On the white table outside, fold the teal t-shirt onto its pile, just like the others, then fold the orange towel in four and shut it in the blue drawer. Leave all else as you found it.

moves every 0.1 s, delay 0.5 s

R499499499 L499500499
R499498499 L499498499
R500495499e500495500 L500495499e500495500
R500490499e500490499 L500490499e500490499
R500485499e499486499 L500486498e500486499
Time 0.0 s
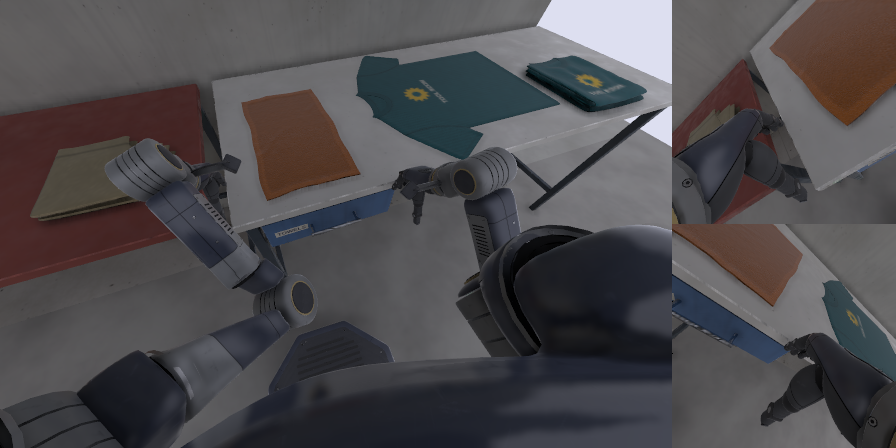C558 R546615338500600500472500596096t515488623i521606624m504606625r487607622l472604602e588617269 L429608335500600500528500404096t515512623i521394624m504394625r487393622l472396602e476608272 E483558

R499481499e499482500 L499482498e500482500
R499477499e501479502 L499478499e500479501
R499474499e503476505 L499474499e500476504
R499475499e503477504 L500475499e500477503
R500477499e501478502 L500477499e499479502
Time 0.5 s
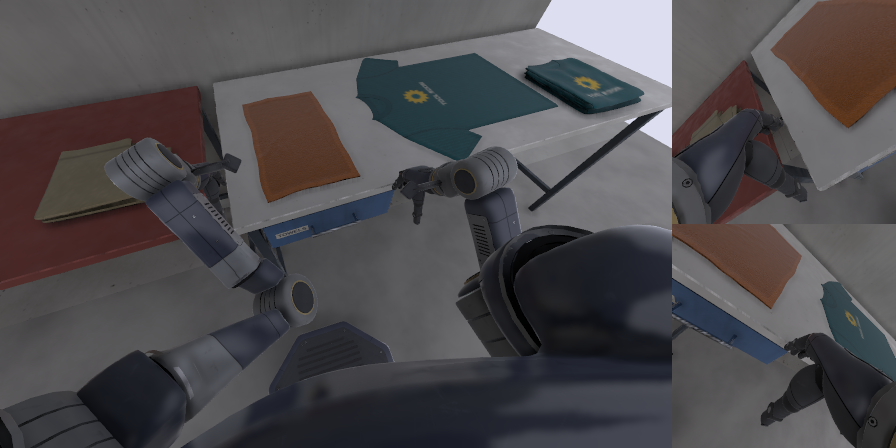C558 R546615338500600499472501596096t515488623i521606624m504606625r487607622l472604602e588618269 L429608335500600500528500404096t515512623i521394624m504394625r487393622l472396602e476608272 E483558

R500478498e500480501 L499479499e499480501
R499480498e499481499 L499481499e500480500
R499481499e500480499 L499480499e500480500
R500479499e501479501 L500479499e500479501
R500479499e500480501 L500480499e500480500
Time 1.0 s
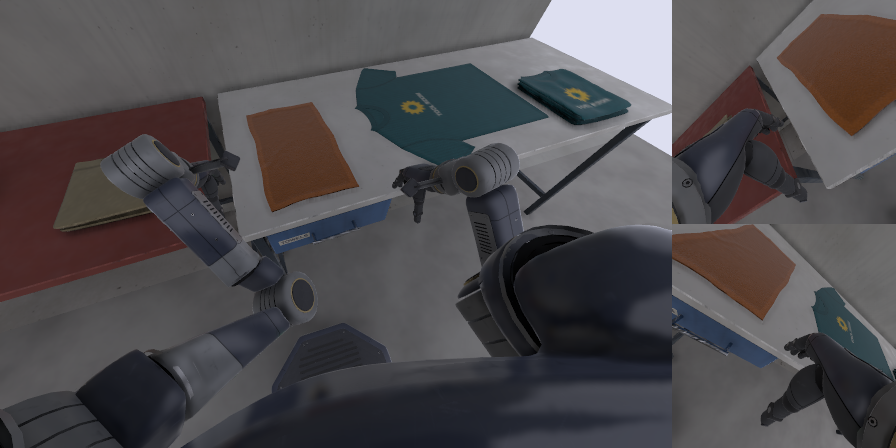C558 R546614338500600500472500596096t515488623i521606624m504606625r487607622l472604602e589618271 L429606335500600500528500404096t515512623i521394624m504394625r487393622l472396602e476608273 E483558

R499479499e500480501 L499479499e500480500
R499480499e499480500 L499480498e500480500
R499479499e500480500 L499479498e500480500
R500480499e500480499 L499480499e500480500
R500479499e500480500 L499480499e500480500
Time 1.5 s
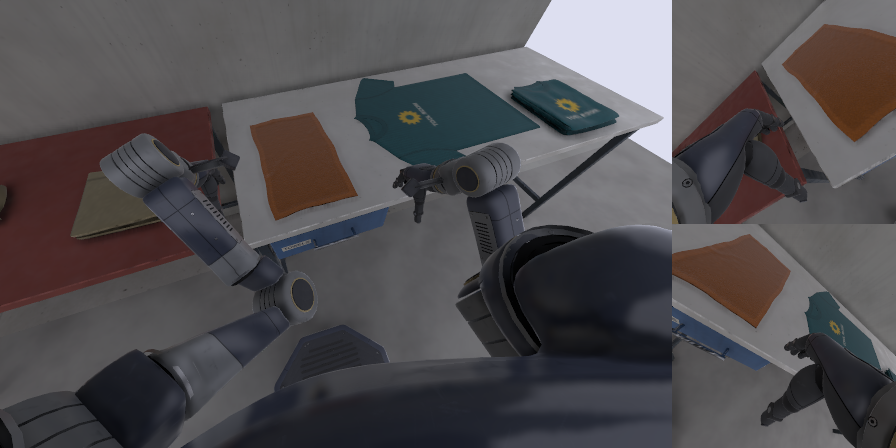C558 R546613338500600499472501596096t515488623i521606624m504606625r487607622l472604602e589617271 L429606335500600500528500404096t515512623i521394624m504394625r487393622l472396602e476608274 E483558

R499479498e500480501 L500479499e500480500
R499479498e500480501 L500479499e500480501
R499480499e500480501 L499480499e500480500
R499480499e500480500 L499481498e500480500
R500480499e500480500 L499480498e500480500
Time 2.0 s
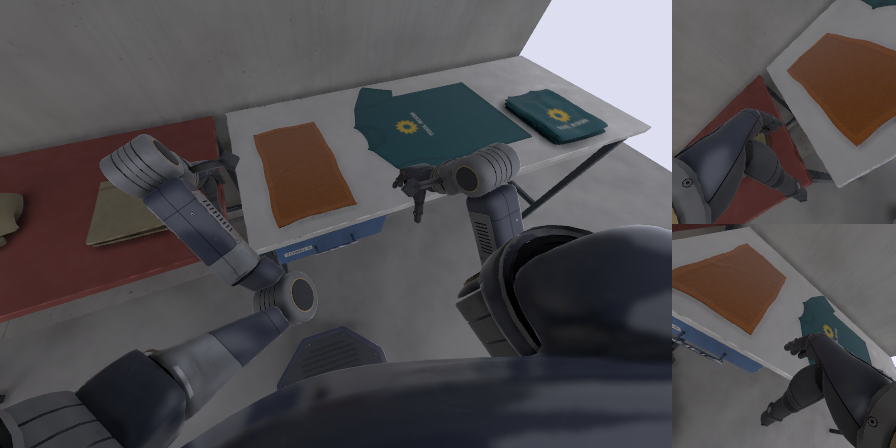C558 R546614338500600500472500596096t515488623i521606624m504606625r487607622l472604602e589617271 L429606335500600500528500404096t515512623i521394624m504394625r487393622l472396602e476608273 E483558

R500480499e500480500 L499480499e499481500
R499480499e500480500 L499480499e499481500
R499479498e500480500 L500480499e500480500
R499480498e499481499 L500481499e500480499
R499484499e497483496 L499484498e500482497
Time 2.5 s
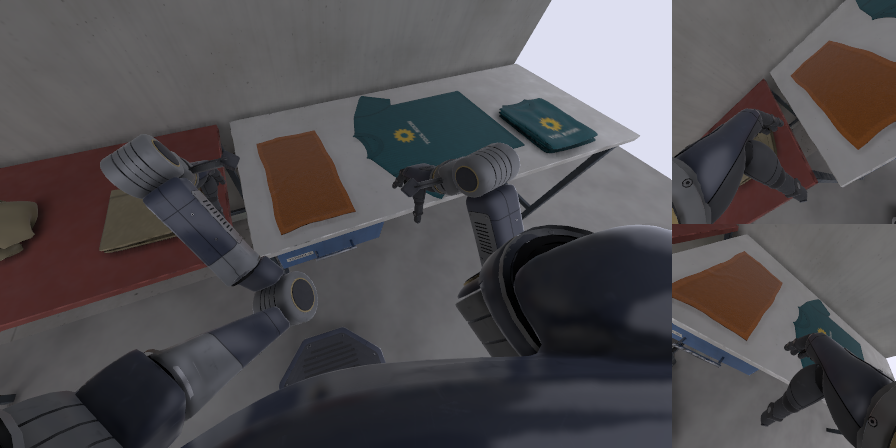C558 R546614338500600499472501596096t515488623i521606624m504606625r487607622l472604602e589617271 L429606335500600500528500404096t515512623i521394624m504394625r487393622l472396602e476608273 E483558

R500489499e497487495 L499489498e500487497
R500494498e499493498 L499494498e500493499
Re500498501
R499498499
hold
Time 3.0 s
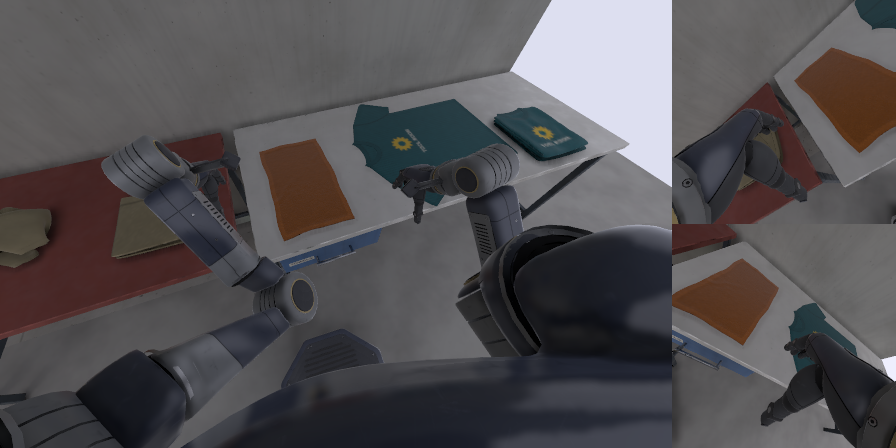C558 R546614338500600500472500596096t515488623i521606624m504606625r487607622l472604602e588618270 L429607335500600500528500404096t515512623i521394624m504394625r487393622l472396602e476608273 E483558

hold
hold
E493497
L500499499 E470489
E438477
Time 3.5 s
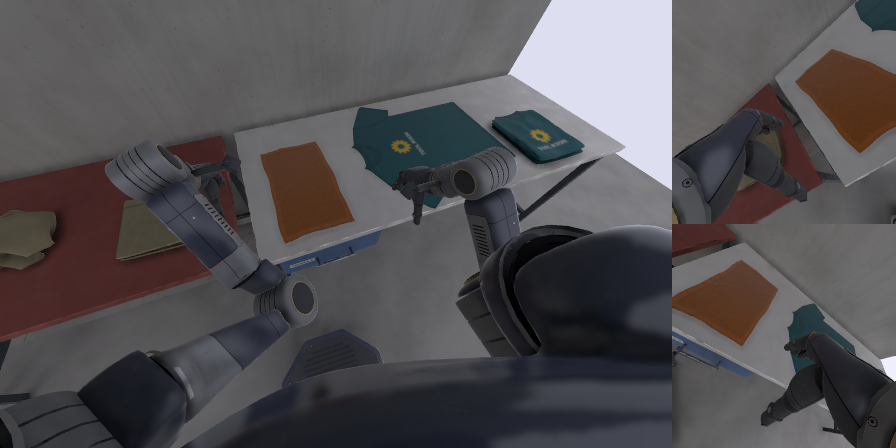C558 R546615338500600499472501596096t515488623i521606624m504606625r487607622l472604602e587617269 L429608335500600500528500404096t515512623i521394624m504394625r487393622l472396602e476608272 E483558

E410467
E398463
E407466
E435476
hold
hold
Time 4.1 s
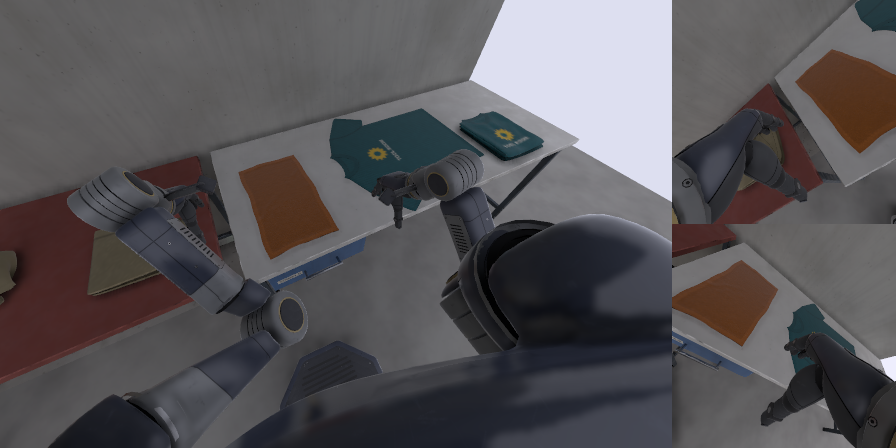C554 R528616343500600499457501590096t515488623i521606624m504606625r487607622l472604602e580619282 L414609321500600500543500410096t515512623i521394624m504394625r487393622l472396602e470609267 E474554

hold
hold
hold
hold
hold
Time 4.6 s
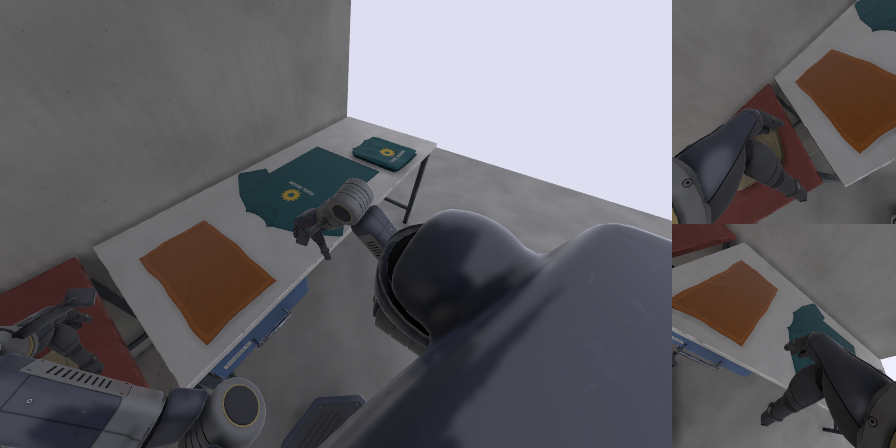C546 R483619344500600500426501567096t515488623i521606624m504606625r487607622l472604602e555622307 L385612280500600500574500433096t515512623i521394624m504394625r487393622l472396602e458612251 E452546

B500498500
B501495500
B502490501
B503484501
B504479501
B505475501
B506471501
B507466501
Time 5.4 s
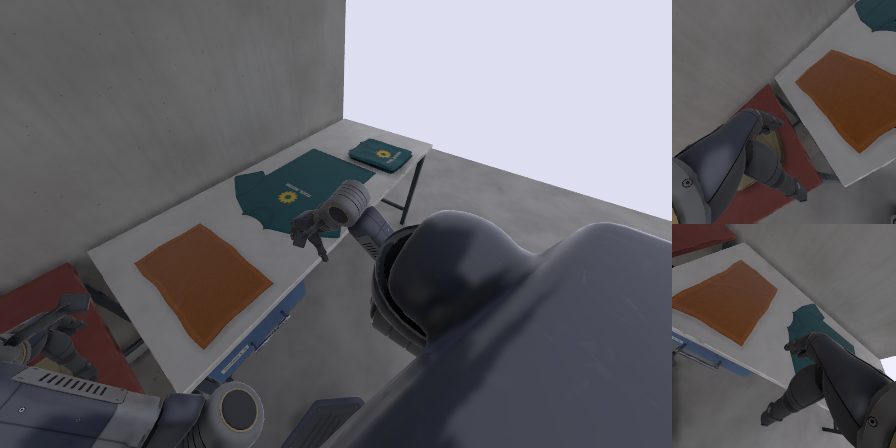C546 R482619344500600500425500566096t515488623i521606624m504606625r487607622l472604602e554622308 L385612279500600500575500434096t515512623i521394624m504394625r487393622l472396602e458612251 E451546

B508462502
B509459502
R501500500 B509455502
B510451502
B510448502
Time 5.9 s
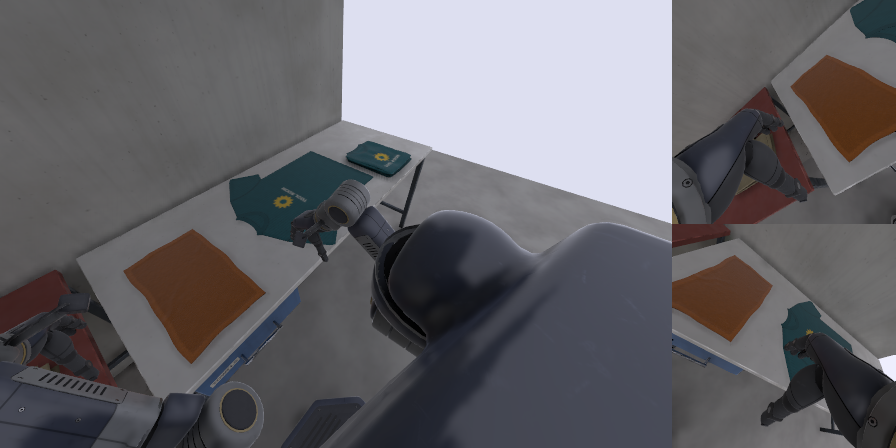C546 R482619344500600500425501566096t515488623i521606624m504606625r487607622l472604602e554622307 L385612279500600500575500434096t515512623i521394624m504394625r487393622l472396602e458612251 E451546

B511445502
B511442503
B512440503
B512439503
B513438503
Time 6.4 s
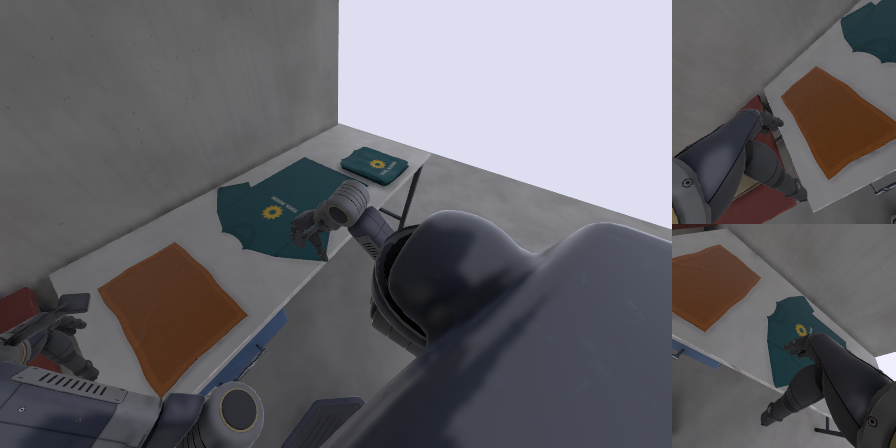C546 R482619344500600500425501566096t515488623i521606624m504606625r487607622l472604602e554622308 L385612279500600500575500434096t515512623i521394624m504394625r487393622l472396602e458612251 E451546

B513436503
B513435503
B513434503
B514434503
B514435503
